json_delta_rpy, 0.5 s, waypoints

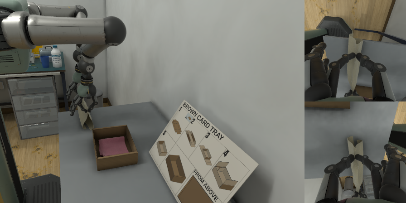R 343 -57 107, -5 0 -100, -100 -1 5, 0, tips 0 -10 145, 23 78 145, 0 6 147, -23 78 145. L 340 132 107, -3 0 -100, 100 1 -3, 0, tips 0 11 145, 23 -77 145, 0 -6 147, -23 -78 145. Base. Camera 222 -1063 670, 39 80 -45, 91 -40 8

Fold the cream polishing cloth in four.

{"right": {"position": {"x": 39.8, "y": 0.8, "z": -18.9}, "rotation": {"roll": 0.1, "pitch": 4.3, "yaw": 1.1}, "thumb": {"thumb_x": 0.0, "thumb_y": 7.8, "thumb_z": -2.6}, "index": {"index_x": 0.0, "index_y": 0.4, "index_z": 0.2}, "middle": {"middle_x": 0.0, "middle_y": -11.9, "middle_z": -5.5}, "ring": {"ring_x": 0.0, "ring_y": 0.4, "ring_z": 0.2}}, "left": {"position": {"x": 34.0, "y": -0.6, "z": -18.3}, "rotation": {"roll": -0.1, "pitch": 4.1, "yaw": 1.0}, "thumb": {"thumb_x": 0.0, "thumb_y": -7.6, "thumb_z": -2.6}, "index": {"index_x": 0.0, "index_y": -0.1, "index_z": -0.1}, "middle": {"middle_x": 0.0, "middle_y": 12.2, "middle_z": -5.5}, "ring": {"ring_x": 0.0, "ring_y": -0.1, "ring_z": -0.1}}}
